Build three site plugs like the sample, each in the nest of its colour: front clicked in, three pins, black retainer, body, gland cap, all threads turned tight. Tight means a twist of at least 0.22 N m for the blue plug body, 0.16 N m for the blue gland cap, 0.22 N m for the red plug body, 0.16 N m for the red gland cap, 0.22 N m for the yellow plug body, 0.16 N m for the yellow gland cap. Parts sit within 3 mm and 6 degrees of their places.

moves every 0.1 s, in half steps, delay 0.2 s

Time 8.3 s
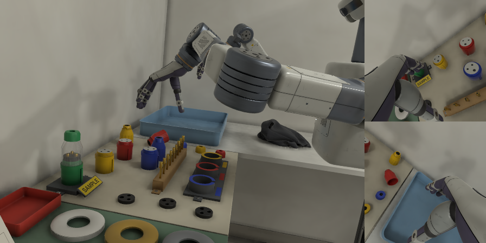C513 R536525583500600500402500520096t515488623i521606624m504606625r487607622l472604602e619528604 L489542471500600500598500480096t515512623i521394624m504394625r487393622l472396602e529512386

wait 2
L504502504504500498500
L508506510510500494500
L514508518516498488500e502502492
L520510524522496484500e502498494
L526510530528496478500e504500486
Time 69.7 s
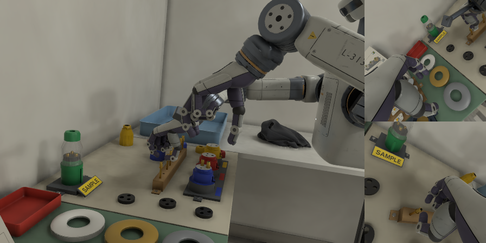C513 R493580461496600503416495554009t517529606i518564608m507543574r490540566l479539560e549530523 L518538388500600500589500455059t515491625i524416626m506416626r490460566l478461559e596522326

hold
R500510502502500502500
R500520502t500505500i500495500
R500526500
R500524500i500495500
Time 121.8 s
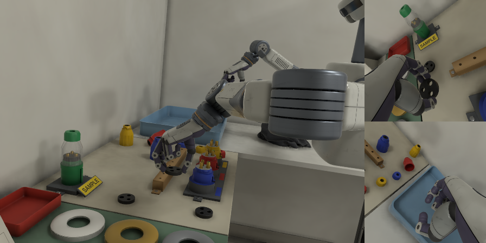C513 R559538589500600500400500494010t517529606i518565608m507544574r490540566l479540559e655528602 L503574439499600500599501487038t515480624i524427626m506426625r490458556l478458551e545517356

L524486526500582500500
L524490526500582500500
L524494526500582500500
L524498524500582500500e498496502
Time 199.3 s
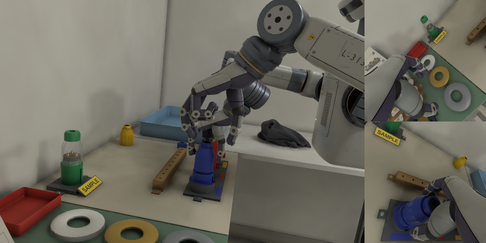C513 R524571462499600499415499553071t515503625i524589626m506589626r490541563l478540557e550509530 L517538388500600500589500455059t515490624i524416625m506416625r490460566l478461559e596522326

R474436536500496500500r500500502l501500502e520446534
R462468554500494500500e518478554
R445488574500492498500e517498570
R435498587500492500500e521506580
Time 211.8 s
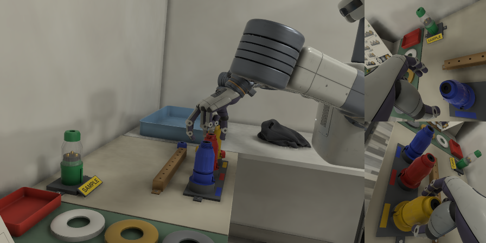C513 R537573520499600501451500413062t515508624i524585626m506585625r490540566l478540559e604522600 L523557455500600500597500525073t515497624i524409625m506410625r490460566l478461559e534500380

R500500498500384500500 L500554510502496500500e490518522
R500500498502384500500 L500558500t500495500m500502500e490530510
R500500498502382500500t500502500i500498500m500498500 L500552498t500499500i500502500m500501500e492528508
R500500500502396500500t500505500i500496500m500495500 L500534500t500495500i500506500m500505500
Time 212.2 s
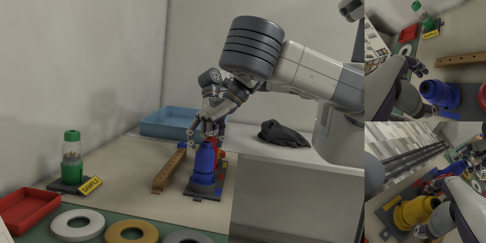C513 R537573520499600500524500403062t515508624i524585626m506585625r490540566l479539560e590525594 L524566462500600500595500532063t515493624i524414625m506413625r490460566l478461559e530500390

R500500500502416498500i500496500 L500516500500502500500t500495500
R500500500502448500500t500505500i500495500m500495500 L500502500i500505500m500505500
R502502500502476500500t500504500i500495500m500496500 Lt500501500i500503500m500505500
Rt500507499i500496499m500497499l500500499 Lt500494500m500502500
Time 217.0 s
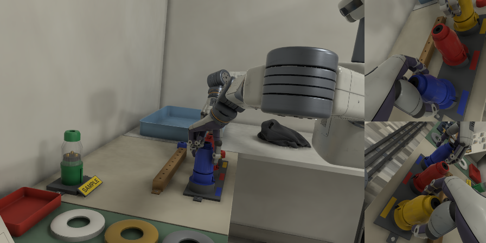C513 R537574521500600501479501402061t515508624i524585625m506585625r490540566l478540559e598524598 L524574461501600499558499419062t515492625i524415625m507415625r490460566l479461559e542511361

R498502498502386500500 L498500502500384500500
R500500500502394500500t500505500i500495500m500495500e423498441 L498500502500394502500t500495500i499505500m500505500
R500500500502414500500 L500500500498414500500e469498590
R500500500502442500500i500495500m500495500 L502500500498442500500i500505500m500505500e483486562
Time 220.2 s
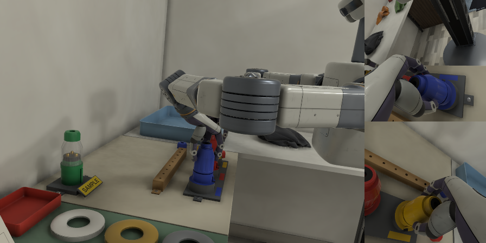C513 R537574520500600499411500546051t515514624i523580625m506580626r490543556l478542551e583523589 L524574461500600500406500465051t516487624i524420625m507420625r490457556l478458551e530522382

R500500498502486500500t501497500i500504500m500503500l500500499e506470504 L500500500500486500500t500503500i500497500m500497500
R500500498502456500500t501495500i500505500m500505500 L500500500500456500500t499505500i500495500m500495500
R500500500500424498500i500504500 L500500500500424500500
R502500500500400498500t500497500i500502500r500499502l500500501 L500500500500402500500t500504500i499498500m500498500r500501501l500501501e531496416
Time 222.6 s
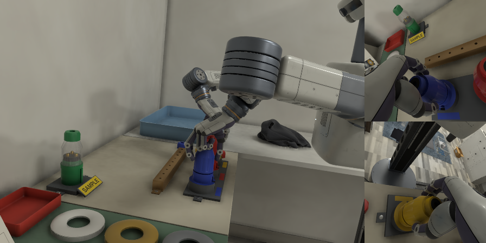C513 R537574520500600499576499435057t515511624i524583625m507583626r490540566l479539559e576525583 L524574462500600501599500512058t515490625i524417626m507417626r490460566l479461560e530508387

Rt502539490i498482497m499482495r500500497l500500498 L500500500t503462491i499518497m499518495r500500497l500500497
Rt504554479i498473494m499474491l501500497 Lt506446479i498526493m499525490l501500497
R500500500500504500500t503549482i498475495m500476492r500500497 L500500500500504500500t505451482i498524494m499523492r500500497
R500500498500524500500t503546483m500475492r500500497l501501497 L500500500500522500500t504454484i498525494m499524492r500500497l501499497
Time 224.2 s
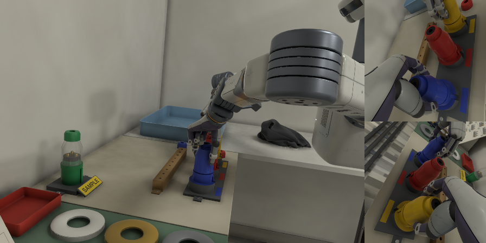C513 R537574520500600500458500409051t514513624i524579625m507580625r490542557l478541552e603521600 L524574462500600499539499408051t515488624i524422625m506421625r490458557l478459552e544505360

R500500498500578500500t504533492i498484497m500482495 L498500502500578500500t500467493i498516498m500516496e480580512
R500500498500582498500t504528494i499486498m500485497r500501499l500501499 L498500502500584500500t500472495i499513498m500513497e472584530
R500500500498588498500t504522496i499489499m500488498e462514486 L498500500500590498500t499479497i499510499m500510498r500500499
R500500500498596500500t503517497i499492499m500490498r500500499 L498502500500598498500t498484498i499507499m500507499
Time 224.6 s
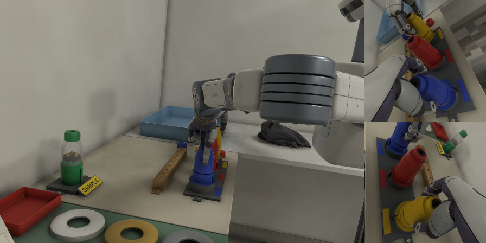C513 R537574520499600500419500442050t514515624i524579625m506580625r490543557l478541552e606520601 L524574462500600500489500401050t515487624i524422625m507422625r490457557l478458551e542515360

R500500498500604500500t503512498i499494499m500492498r500500499 L500502502500604498500t498489499i499505500m500505499
R498502498500612498500t503510499m500493499e391504441 L500502502500612500500t497491499i499504499
R498500498502608498500t503513498i499492499m500491498 L500500502500608500500t498487498i499506499
R500500500502590500500t503521497i499489499m500487498e409498439 L500500502498592500500t498480497i498509499m499509498e471490582
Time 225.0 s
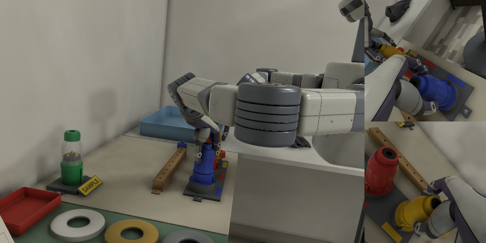C513 R537574520499600499400499503051t515514624i524580626m506581626r490543556l478542551e596522597 L524574462500600500430500428051t515488625i524422626m507421626r490457556l478458551e535524372

R500500498502562500500t502513499i499494500m500493499e438490451 L500500502498562498500t499489499i499506500m500506499e486488546
R502500498502534498500t500501500i500499500m500499500e464480472 L500500502498534500500t500499500i500501500m500501500
R500500500502500498500t500498500i500502500m500502500e494470494 L500500502498502500500t500503500i500498500m500498500
R500500500500468498500t500496500i500504500m500504500e526472520 L500500502498468500500t499505500i500496500m500496500
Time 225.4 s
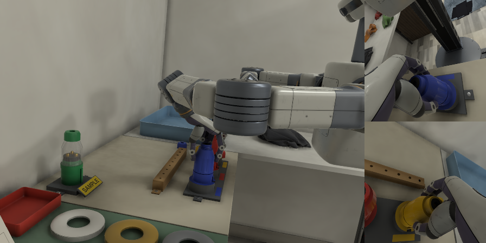C513 R537574520498600500420499560051t514514624i524579626m506580626r490543556l478542551e578522585 L524574461501600501402501482051t515487624i524421626m507421626r490457556l478458551e529523386

R502500500500436498500t500496500i500505500m500505500 L502500502498436500500t499505500i500496500m500495500
R502500500502408498500t500497500i500503500 L502500500498408500500t499503500i500497500m500497500e529500420
R502500502502394500500m500501500r500498503l501498502 L500500500500394500500i500497500m500498500r500502502l500501501
R502498502500392500500r500497504l500499503 L500500498500392500500t500499500r500503504l501502505e541486410
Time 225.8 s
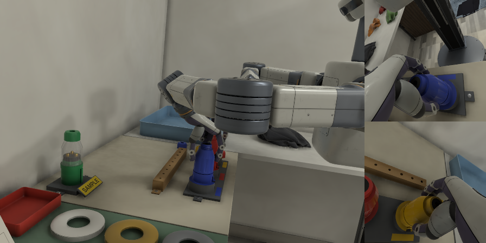C513 R537575520499600500411499545058t514510624i524583626m506584626r490543556l478542551e582517588 L524574462501600500406500465059t515492624i524418626m507417626r490457556l478458551e530523383

R502498502500396500500r500498507l501498505 L502500498500398500500i499499500r500502506l500501503
R498498502500406500500 L500498500500406500500m499500500l501501506
R498500502500412500500m500499499r500499504 L500500500502412500500t500499500e532464454
R498500502498418500500r500500502l500500502 L500498500502418500500r500500502l501501504
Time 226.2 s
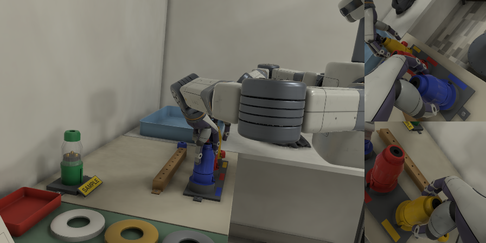C513 R537574520500600501403500474061t514509624i524585626m506586626r490540560l478540554e601517599 L524574462500600499454500411062t515492624i524415626m507415626r490460560l478460554e538521366

R498500502498424502500r500500502 L500498500500422500500r500500502
R498500502498424502500l500500502 L502500500500424500500r500500502e512464490
R498500500500426500500r500500502e474526492 L500502500500426500500r500500502
R498500500500422500500r500500501e464540488 L500500500500424500500r500500502e498486502
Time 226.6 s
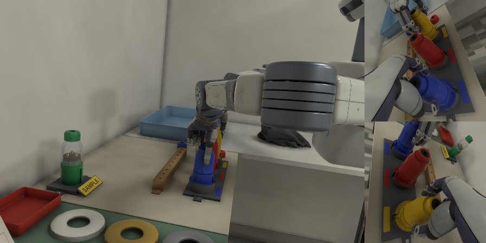C513 R537574520500600500434500425061t514508624i524585626m506584625r490540564l478540557e605517601 L524574461500600500511500401062t515492624i524415626m506415626r490460563l479461559e543514359

R500500498500420500500l501500501 L498500502500422500500e486490520
R500500500500416500500 L498500502500414500500
R500500500502406500500 L498498502500404500500
R500504500502394500500 L500500500500392500500
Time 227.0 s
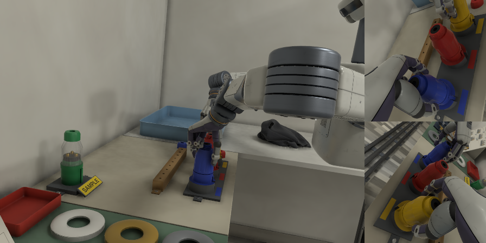C513 R537574520500600500475500403061t514508624i524585626m506584625r490540566l478539559e599523598 L524575461501600500554499416061t515492624i524415626m506415626r490460565l479461559e543510360

R498502500500386500500 L498500502500386500500e447494608
R498502500500388500500t501505500i500496500m500495500 L498500502498388500500t500495500i500504500m500505500
R500500500502404500500 L498498502498404502500
R500500500502430500500i500496500e454494460 L502500500498428500500t500495500i500504500m500505500
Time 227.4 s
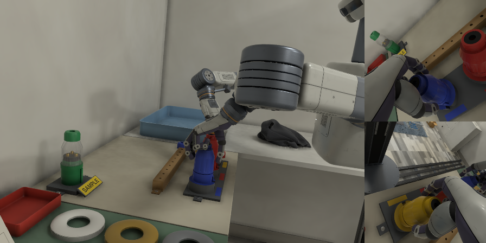C513 R537575520500600500551500414061t514508624i524585626m506584625r490540566l479539559e584526590 L524575461501600501598499479061t515492624i524415626m506415626r490460566l479461559e534510375

R500500500502462500500t500499500i500495500m500496500 L502500498498460500500t500501500i500505500m500505500
Rt499512499i499494499m500495499 Lt500501500i500501500m500501500
Rt501533493i499484498m500486497r500500497l500500498 Lt502478497i499510499m500512497r500500499l500500499
Rt504551482i498476495m499478493 Lt504458488i498519496m499521493r500500497l500500497
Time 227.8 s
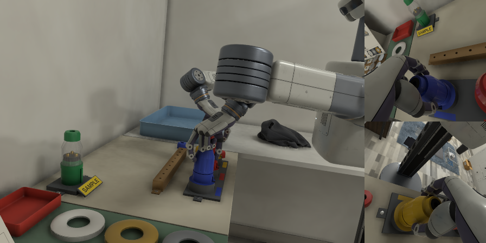C513 R537574520500600499587500450054t516511624i524581626m506580625r490540566l479539559e574526581 L524574462500600501595500531054t515488624i524419626m506419626r490460566l479461559e528510390

Rt505553479i498474493m499476491r500500497l500500497 Lt505447479i498527493m499528489
R500498500500516502500i497471493m500474491r500500497 L500500500500516500500t505449480m499527490r500500497
R502498500500540502500t505547483i498474494m500476492r500500497l501501498 L500500500500540500500t504451482m500528491r500500497l501499498
R502500500500570500500t504539488i498479496m500480495r500500497l501501498e546500540 L500500500500570498500t503458486i497522495m500523493l501499498e523494428
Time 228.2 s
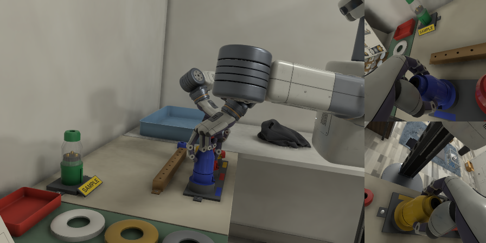C513 R537575520500600500587500451049t515515624i524579625m505579625r490540563l479540557e574526581 L524574462500600500595500531049t515485624i524421625m506420625r490460563l479461557e528510391

R500500500500596500500t504532492i498483497m500484496r500500497l501501498 L500502500500596498500t502465491i498518497m500519495r500500497l501499498
R500500500500610500500t503524496i498488499m500489498l500500498 L500502500500610500500t502473494i498513498m500515496r500500497l500500498e547502390
R500500500498614500500t503516498i499491499m500492499r500501497l500500498 L500502500502614500500t501482497i499509499m500511498l500500498
R500500500498608500500t503511499i499494500m500494500l500500498e586486547 L500502500502608500500t500489499i499505500m500508499r500499497l500500498e551488416
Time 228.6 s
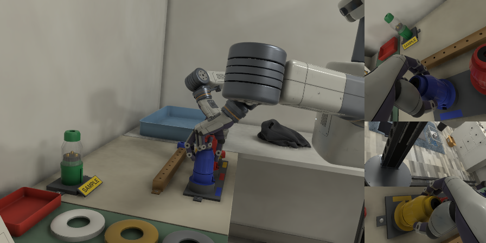C513 R537575520500600501558501419049t514514624i524579625m506578625r490540560l479540554e582526588 L524574462501600500599499488049t515486625i524422625m506421625r490460561l479460555e532510378

R500500502498594502500t503509499i499495499m500496499 L500502498502594500500t499491499i499504500m500506499l500499498
R500500502498586502500t503510499r500502499l500501499 L500502500502586500500
R500500500498580502500t503518498i499491499m500492498r500502500l500501500 L500502500502580498500t499484498i499508499m500510498r500498500
R500498500498576500500t503529494i498485498m500486497 L498502500500574498500t501472495i499514498m500515497l500500501
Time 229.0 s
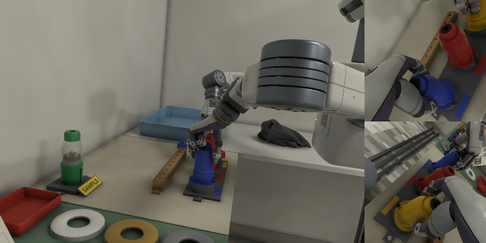C513 R537575520500600501489501401051t515513625i524579626m506579626r490541557l479541552e597524597 L524574462500600499565499424051t516487625i524421626m506420626r490459557l479459552e542508362

R500498500498574500500t505543487i498478496m499479494 L498502500500572500500t502459488i499520496m500522494
R502500500500574500500t505545485i498476495m499478493 L498500500502574500500t502457486i498521495m500522493l500499500e488552508
R502500498500580500500t505542486i498478495m500479493r499500499l500500499 L498502500502580498500t501459488i498519496m499520494r499499499
R500500498500582500500t505538489i498480496m500481494 L498502500502584498500t501463490i498517497m499518495
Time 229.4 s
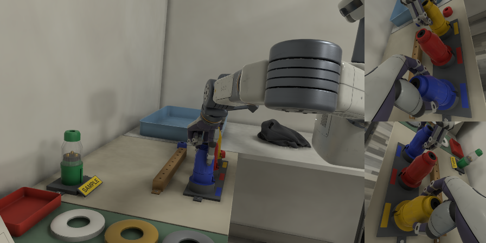C513 R537575520500600500439500421050t515514624i524579625m506578625r490543557l478542552e605522601 L524574462500600499518499402050t516487625i524423625m506422626r490458557l478459552e543509359

R500500498500590500500t505531493i498483497m500485496 L500502502500592500500t500469493i498514498m499516496l500500499
R500500498500598500500t504523496i498487498m500488497r500501499 L498502502500598500500t499476495i499511498m500512497r500500499
R500500498500606500500t504515498i498491499m500492499 L500502500500608500500t496484498i499507499m501508498
R500500498500612500500t505512499i498493499m500493499e394506445 L500502500500614500500t492488498i500505499m501506499e457518594
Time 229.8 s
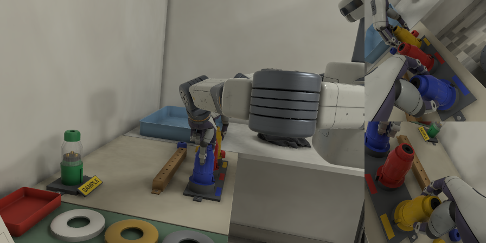C513 R537575520500600500406500467049t515514624i524579625m506579625r490543556l478542551e603522600 L524574462500600500461500408049t518487625i524422626m506422626r490457557l478458551e539519365

R500500500500608500500t508509499i498495499m500494499 L502502500500610498500t490489498
R500500500502592500500t510511499i498494499m499493498 L500500500500590498500t488485497i500509499m501507498e471502580
R502500502502566500500t510518498i498491499m499489498r500499501l501500501e438496453 L502500500498564500500t492476495i500514498m501512497r500500501l501500501
R500498500502532500500t510530494i498485498m499484496 L502500502498534500500t493464491i499519497m501518495
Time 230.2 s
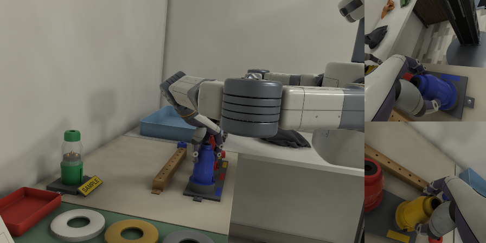C513 R537575520500600499408500539051t512513624i524579625m507580626r490543556l478542551e585524591 L524575462500600501409500459051t519487624i523420625m505422626r490457556l478458551e531523381

Rt509544487i498478496m499477493 L502500498t497459488i499523496m501520494
Rt509545485i497478495 Lt496460488m501518494r500500499
Rt509542487i497480496m499478493r500501499l500500499 Lt495463489i499520496m501517495l500500499
R502500500502504500500t509536490i497483497m499481495 Lt494468492i499517497m501514496
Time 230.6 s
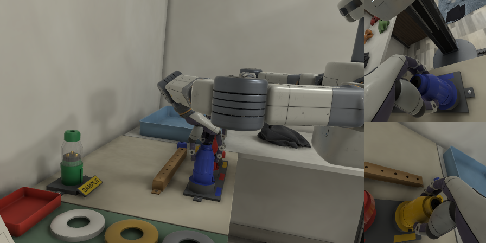C513 R536575520499600500422500563050t514513624i524578625m506579625r490542557l479541552e578524585 L524575462501600500401501486049t518486624i523421625m505423625r490457557l478458552e528523388

R502500500500514500500t509529494i497487498m499485496e488486490 Lt492474494i500514498m501511497
R502500500500528500500t509521496i498490498m499488497e478474480 Lt491480496i500511499m501508498e500500500
R502500502500536500500t509515498i498492499m499491498e474470476 Lt492485498i501508499m502506499
R502500502502536498500t509512499i497494499m499492498e472470472 Lt493487498i501507499m502505499
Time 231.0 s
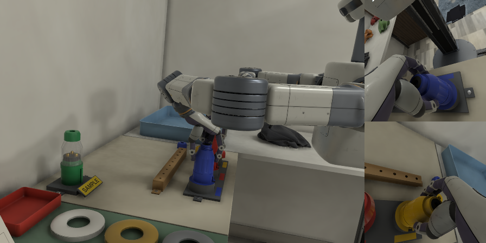C513 R537575520499600500424499565050t514514624i525578625m507580626r490543556l478542551e577523584 L524575462501600500401501485049t517486624i523421625m506423625r490457556l478458551e528523388

R500500500500526498500t508509500i497495500m499494499 Lt493486498i501508499
R498500498500512500500t509512499i497493499m500494498 Lt493480497i500511499m501508498
Rt510520498i498490499m500491498r500499501l500500501 Lt494471494i499515498m500512497l500500501
Rt511531493i498485497m500485496 Lt495465491i499518497m500515496
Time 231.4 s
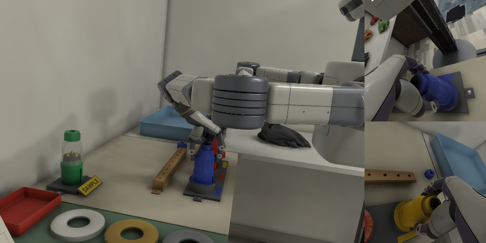C513 R537575521500600500439499579051t512513624i524579625m506579625r490543556l478541551e572517580 L524575462501600500401501486051t517487624i524421625m506422626r490457556l478458551e528522388

Rt512541488i498479496m499480494
Rt507523496i499488498m500489497 Lt497481497i500510499m501508498
R498498498t500501500i500499500m500499500r500501499l500500499e498486496 Lt500499500i500501500m500501500l500500499
Rt500497500i499502500m500502500e498484496 Lt500502500i500498500m500498500
Rt500495500i499505500m500505500 L500500496500502502500t500504500i500496500m500496500
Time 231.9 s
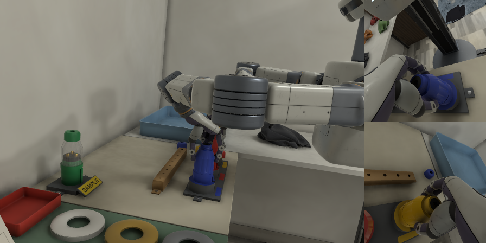C513 R537575521499600500440499580049t512514624i524579625m506578625r490542557l478541552e572517579 L524575462501600500401501486050t516487624i524421626m506423626r490457556l478458551e528522388

R500500498500502500500t502492500i499509500m500509500r500499502l500500501 Lt499508500i500491500m500489500r500501502l500500501
Rt503493500i500508500m500508500r500498503l501499504 Lm501489500r500501504l501502505
Rt503497500i500504500m500505500r500497505l501499503 Lt499504500i500496500m501493500l501501503
Rr500499506l501498505 Lt499500500m500499500r500501506l501502505
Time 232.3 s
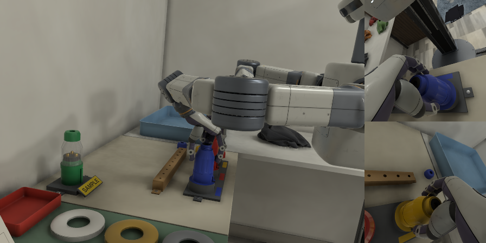C513 R537575520499600500441499581063t512507624i523586626m506585625r490542557l478541551e572515579 L524575461500600500401500487063t516493625i524414626m506415626r490458557l477458551e528523388

R500500500r500499505l500500503 Ll500500503
Rr500500504l500500503e500486500 Lr500500504
R500488500l500500502e500466494 L500488500r500500502l500500502
R500464500r500500502e506436496 L500466500r500500502
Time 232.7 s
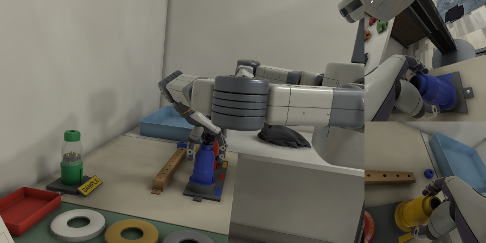C513 R537575520499600500441499581068t515505624i523588625m506588625r490540564l478540557e572515579 L524575462500600500401500487068t515495625i524412626m506412626r490459563l478460557e528523388

R500434502500496500500t500504500i500499500m500498500l501499502e518412496 L500438498500498500500t500497500m500502499r500501502l501501502
R502406504500490500500t501521499i500490500m500490499r500500499l501500500e534404504 L500414494500494500500t501480499i499509500m500510498r500501500l501500500
R506398508500474500500t500504500i500498500m500498500r499500500l500500501e552434526 L498398484500484500500t500497500i500501500m500502500r500501501l501501501
R512410518500450500500t502523497i500487499m500488498r500500498l500500499 L498396470500468500500t501477497i499513499m500512498r500500499l500500499
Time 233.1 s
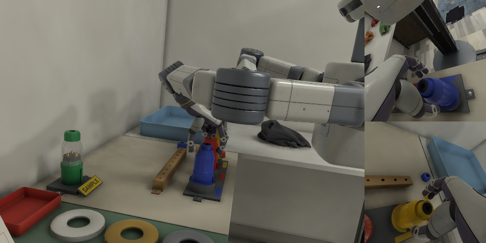C513 R537568520499600500440499580067t515506624i523588625m506588625r490540566l478539559e573504578 L524568462500600500401500486067t515494625i524412626m506412626r490459565l478460558e528519388

R514436526500430500500t500492500i500501500m500501500r500500501l500500501 L496404454500452500500t499507500i501499500m500498501r500500501l500500501
R514464530500422500500t500493500 L495420438500438500500l500500501e545464406
R514484530502418500500m500505501 L493436424500426498500e559470393
R514494530502416500500 L493454418500420498500t500506500
